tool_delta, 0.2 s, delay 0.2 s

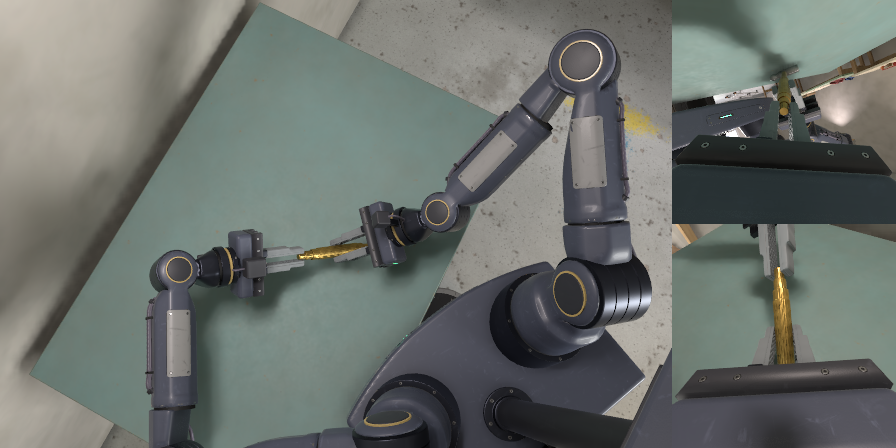R 7 1144 213, -81 56 -19, -23 0 97, 22. L -72 1107 194, 87 45 20, -1 -40 92, 12. Base. Camera 1212, 0 97 22, 100 0 0

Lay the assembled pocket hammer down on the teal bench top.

R500500499500500500478 L500500500500499599510 B500500500
